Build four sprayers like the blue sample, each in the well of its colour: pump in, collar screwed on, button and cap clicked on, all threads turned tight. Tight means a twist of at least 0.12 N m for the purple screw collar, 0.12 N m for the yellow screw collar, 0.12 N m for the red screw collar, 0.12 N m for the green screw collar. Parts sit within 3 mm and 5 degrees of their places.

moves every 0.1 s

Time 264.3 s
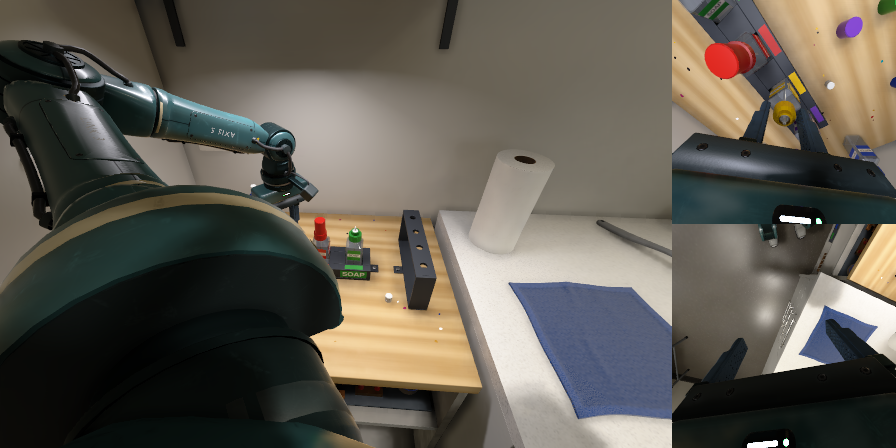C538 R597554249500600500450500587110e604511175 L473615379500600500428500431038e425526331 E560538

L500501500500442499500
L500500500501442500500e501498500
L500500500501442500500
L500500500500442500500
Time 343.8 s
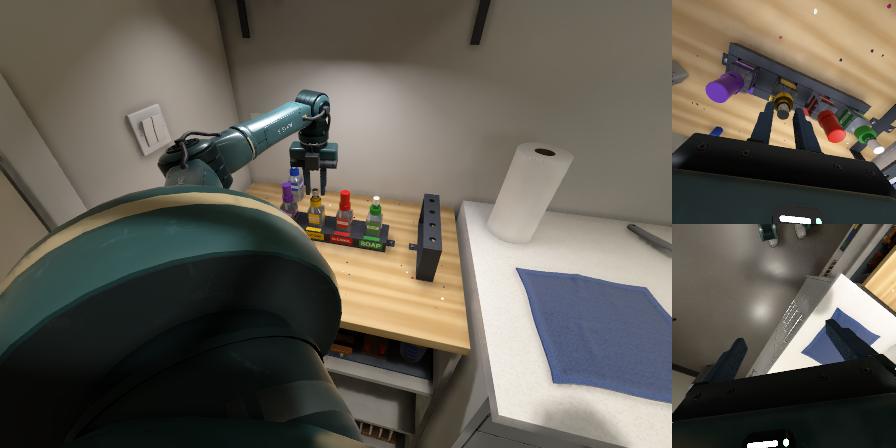C538 R597554249500600500450500587110e604511175 L489608412499600500600501492027e448559349 E560538

L500490500
L499482497
L497483489501500500500
L496490479e476433490
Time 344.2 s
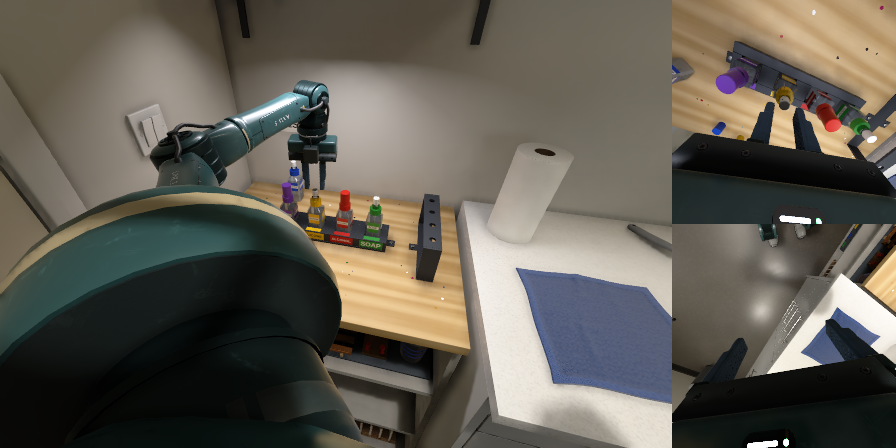C538 R597554249500600500450500587110e604511175 L488603410500600500600500492027e445554348 E560538

L496495472e482419486
L493501464e487432482
L491509458
L489515455
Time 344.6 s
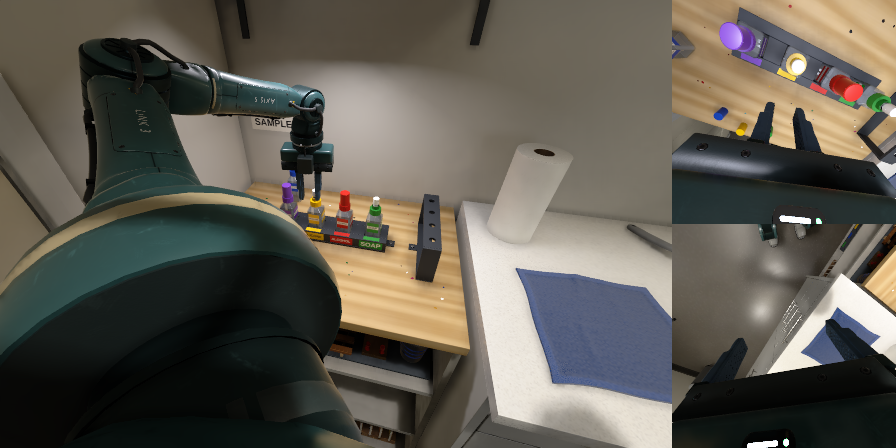C538 R597555249500600500450500587110e604511175 L486604395499600501600501492027e438525341 E560538

L490518455
L491520457
L492522458500500500512
L492525460
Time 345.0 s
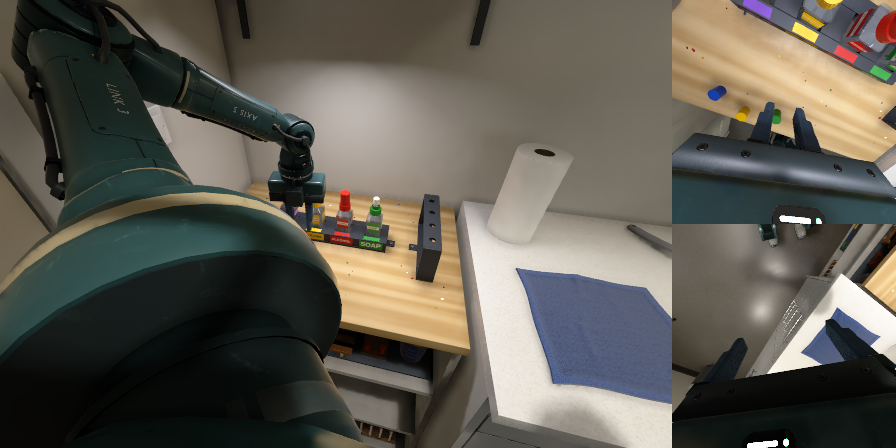C538 R597555249500600499450500587110e604511175 L482612376500600500600500492032e435515334 E560538

L492527462
L493528469
L495526477
L498521487
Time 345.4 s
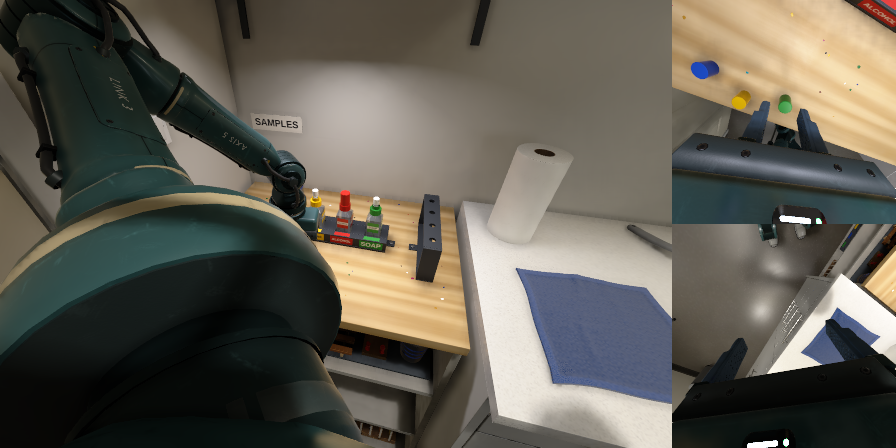C538 R597555249500600500450500587110e604511175 L479624362500600500600500492039e436513334 E560538

L499514494
L499507498
hold
hold
hold
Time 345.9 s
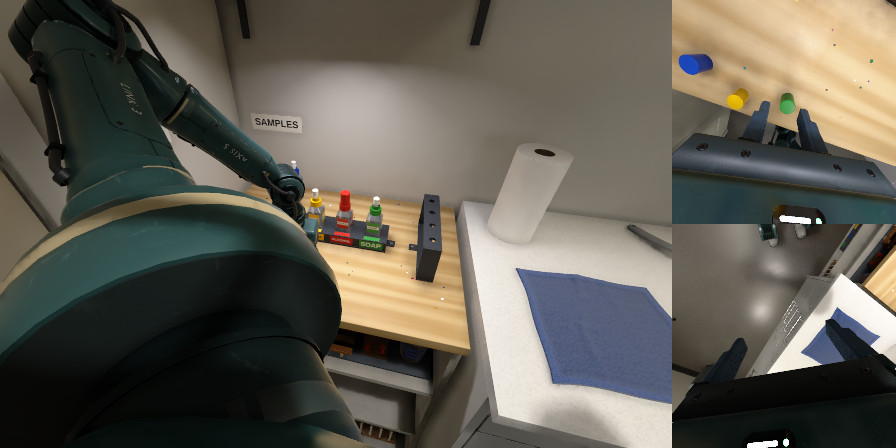C538 R597555249500600500450500587110e604511175 L479627360500600500600500492039e436515336 E560538

hold
hold
hold
L500500501
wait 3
L502503499
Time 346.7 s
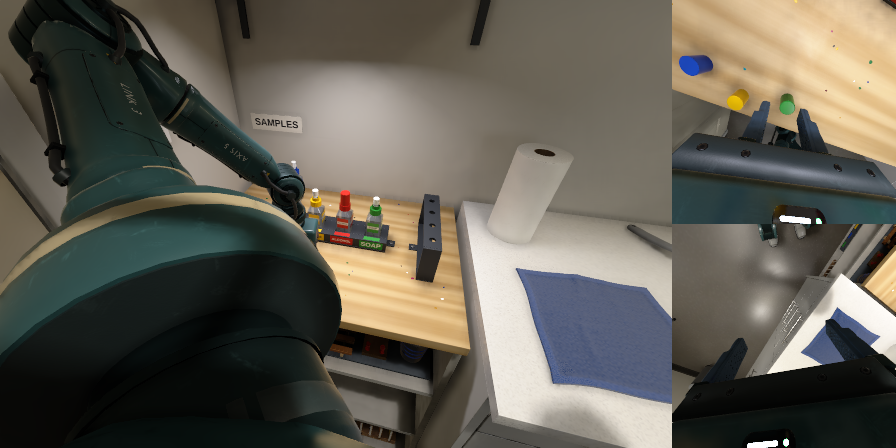C538 R597555249500600500450500587110e604511175 L479627361500600500600500492039e436515336 E560538

L504507497
L504512497
L503516498
L501519499
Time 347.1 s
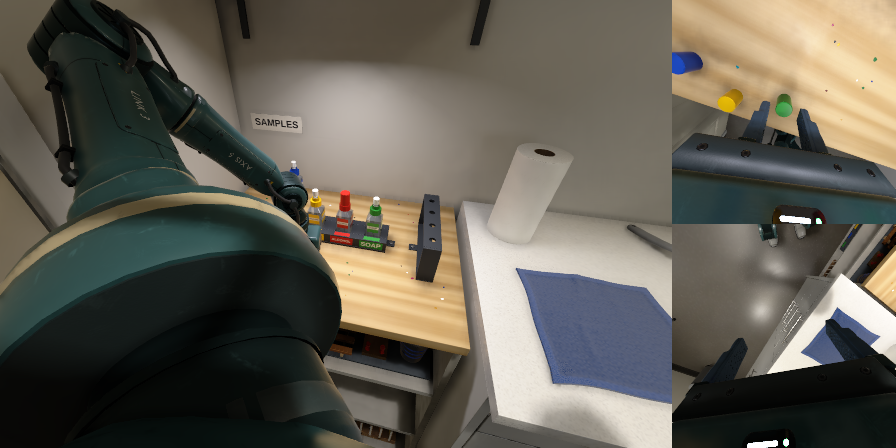C538 R597555249500600500450500587110e604511175 L480632360500600500600500492039e437519338 E560538

L500519500
L500515500
L500509500
L500504500
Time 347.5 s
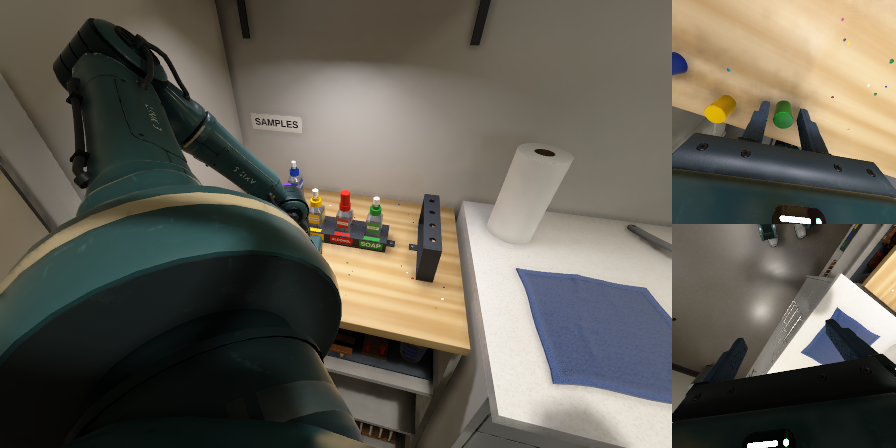C538 R597555249500600500450500587110e604511175 L480638360500600500600500492039e438524341 E560538

hold
hold
L500500500500500500480
hold
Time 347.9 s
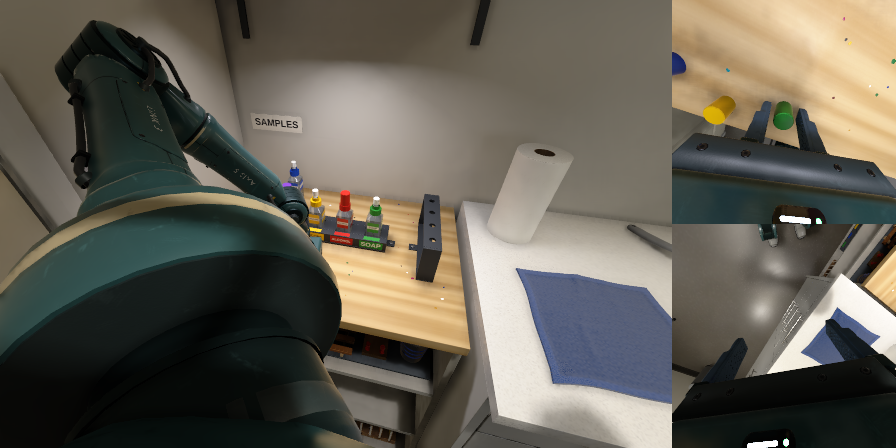C538 R597555249500600500450500587110e604511175 L480639360500600500600500492032e438524341 E560538

hold
hold
hold
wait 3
L500489500
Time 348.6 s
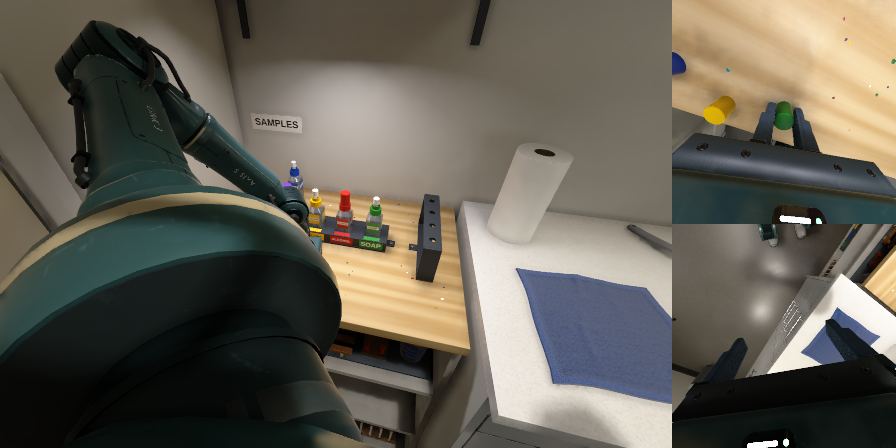C538 R597555249500600500450500587110e604511175 L480638360500600500600500492024e438524341 E560538

L501478501
L507468505
L513463510
L521462517
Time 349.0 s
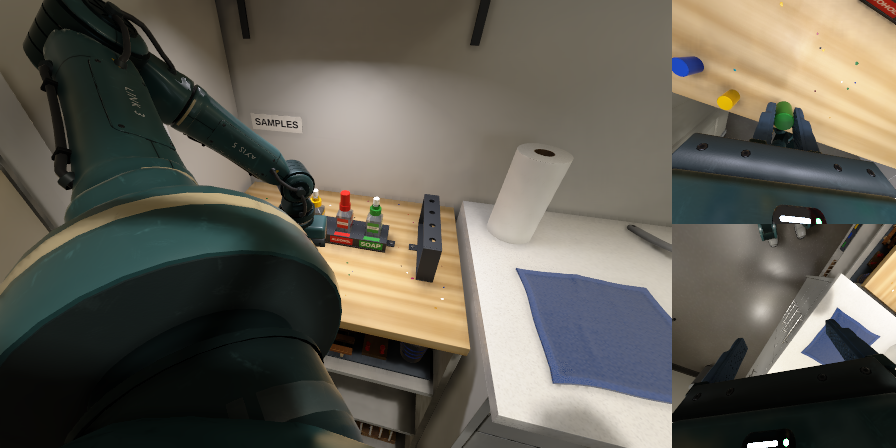C538 R597555249500600500450500587110e604511175 L483626362500600500600500492024e437517337 E560538

L526466522
L530470526
L533474529
L535478530500501500500
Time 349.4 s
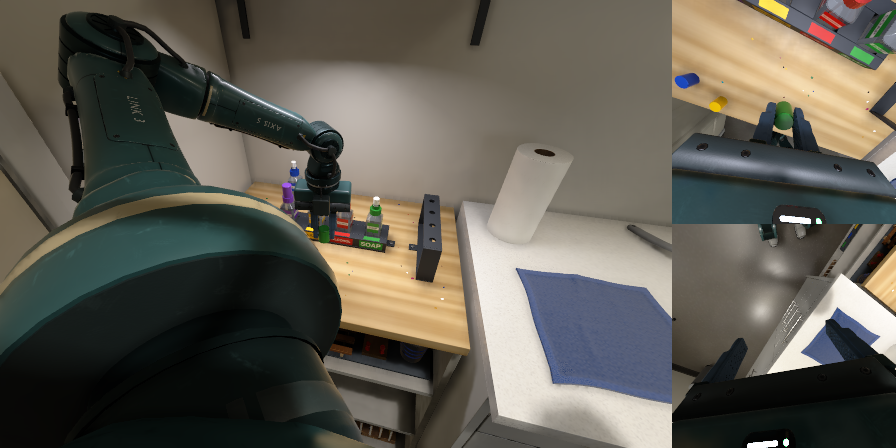C538 R597555249500600500450500587110e604511175 L498611375500600500600500492024e438521340 E560538

L534481529e510545520
L528486524
L521490518
L517493516e514573509
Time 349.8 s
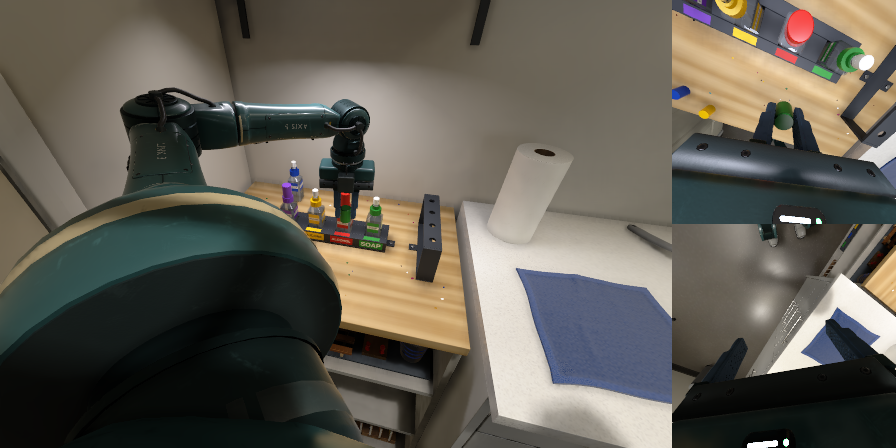C538 R597555249500600500450500587110e604511175 L508606383500600500600500491024e442543347 E560538

L516493516500500500500
L522492519
L527492523
L531492524500501500500
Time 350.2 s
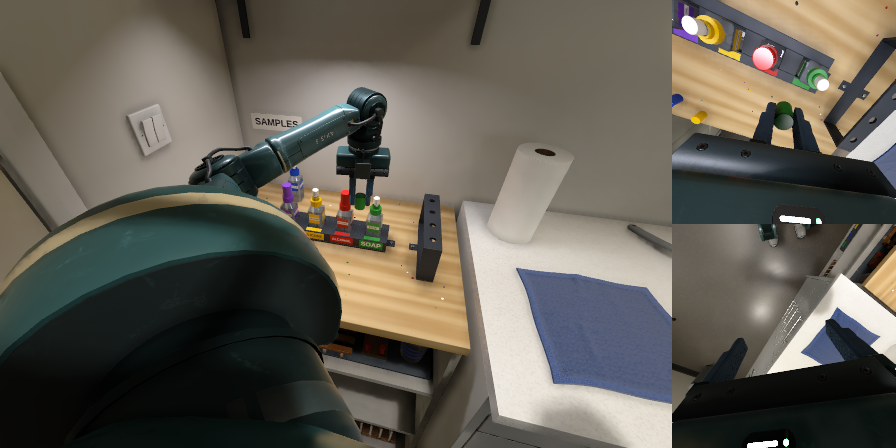C538 R597554249500600500450500587110e604511175 L518602393500600499600500491024e457566351 E560538

L529494524e543503508
L524497520e534496506
L516499515
L509502508
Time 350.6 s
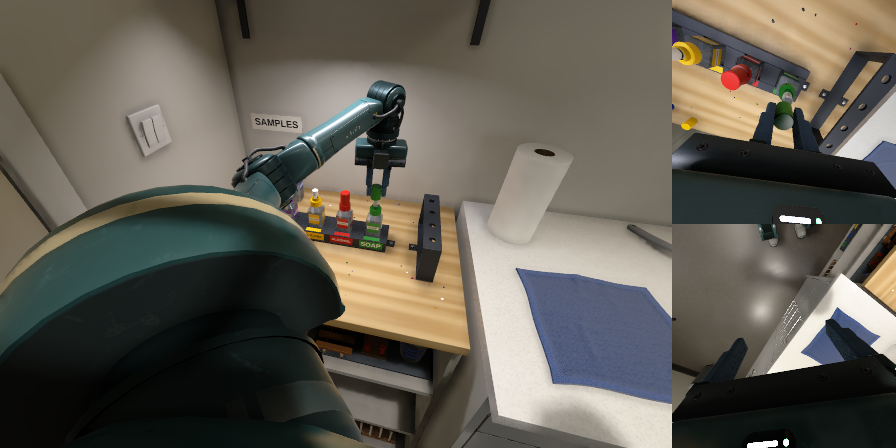C538 R597555249500600500450500587110e604511175 L527601401500600499600500490024e472567353 E560538

hold
L500500501
hold
hold
hold
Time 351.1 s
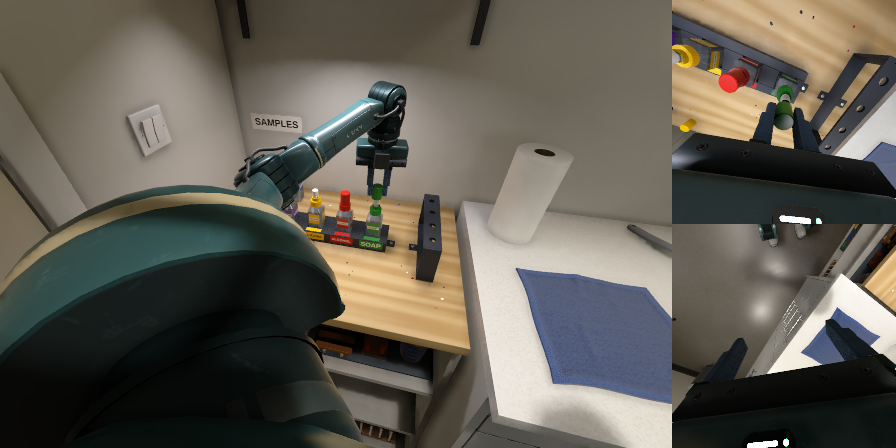C538 R597555249500600500450500587110e604511175 L528602401500600500600500490024e473567353 E560538

L501500503
L501501505
L501503504
L500506503
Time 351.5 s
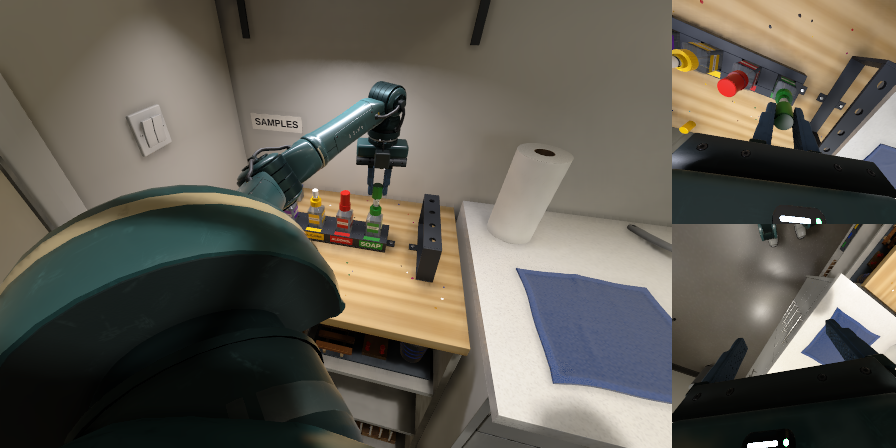C538 R597555249500600500450500587110e604511175 L528602403500600500600500490024e474567353 E560538

L500510501
L500515500
L500515500
L500513500
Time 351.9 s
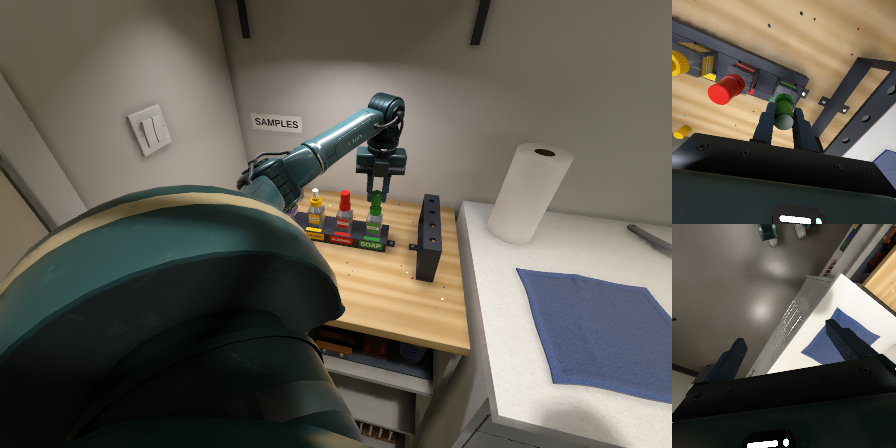C538 R597555249500600500450500587110e604511175 L528608403500600500600500490024e474569353 E560538

L500510500
L500506500
L500503501
hold
hold
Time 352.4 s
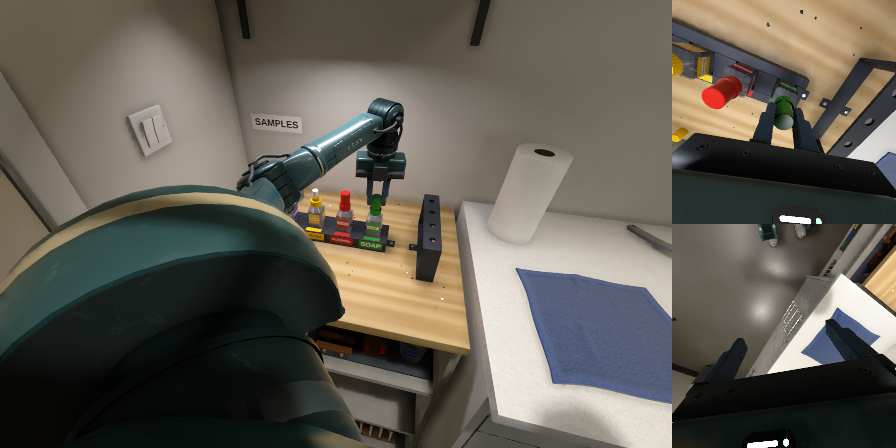C538 R597555249500600500450500587110e604511175 L528610403500600500600500490024e474570353 E560538

L500504500
L500507500
hold
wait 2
L499503501
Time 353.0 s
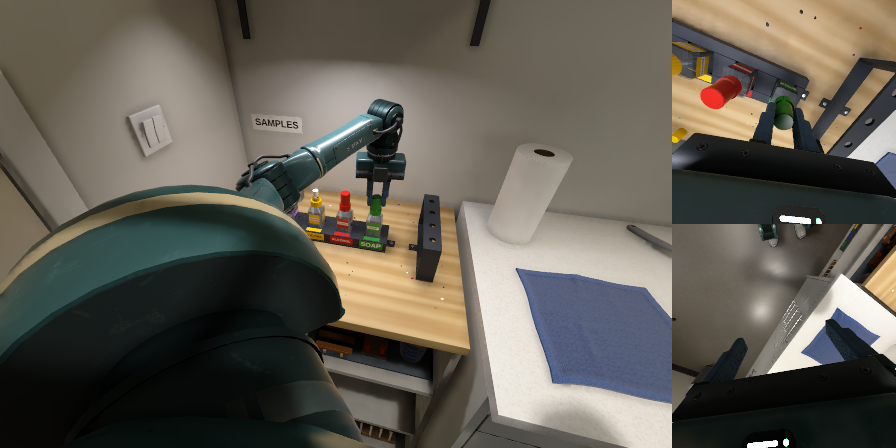C538 R597555249500600500450500587110e604511176 L528610403501600500600499490024e474570353 E560538

L499501501500500501512
L499500501
L500499500
hold
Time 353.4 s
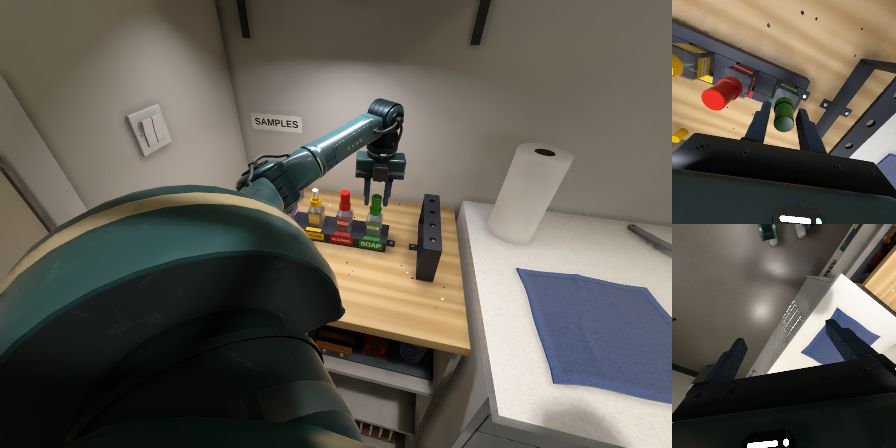C538 R597555249500600500450500587110e604511175 L528610403500600500600500491036e474569352 E560538

L500498500
L500489500
L499477499
L495465496
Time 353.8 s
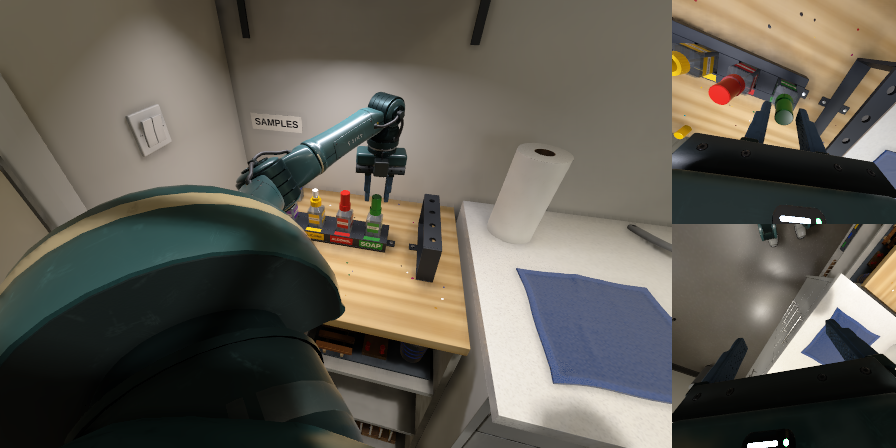C538 R597555249500600500450500587110e604511175 L528606403500600500600500490036e474568353 E560538

L488459492500500500503e484478504
L475465485e464472502
L462476478e449475496
L455489473e439473488
